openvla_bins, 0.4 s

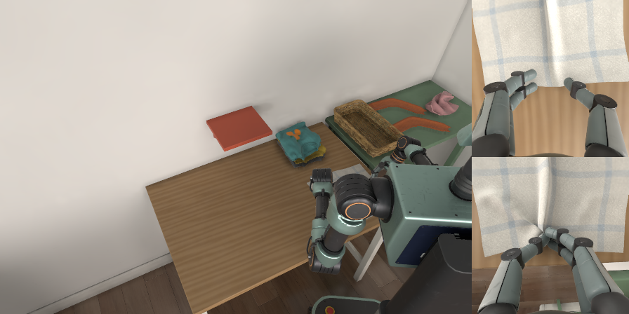R 647 118 1598, -37 72 58, -45 -69 57, 0, tips 0 -10 147, 12 0 146, -12 3 148. L 409 190 1513, 32 48 82, 31 76 -57, 42, tips 0 30 145, 12 -29 147, -12 -29 147. Base. Camera 1297, -3 -68 -74

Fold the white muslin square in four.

128 128 128 128 128 128 0 128 128 128 128 128 128 128 128 128 134 130 133 113 103 135 85 128 128 128 128 128 128 128 128 128 128 128 128
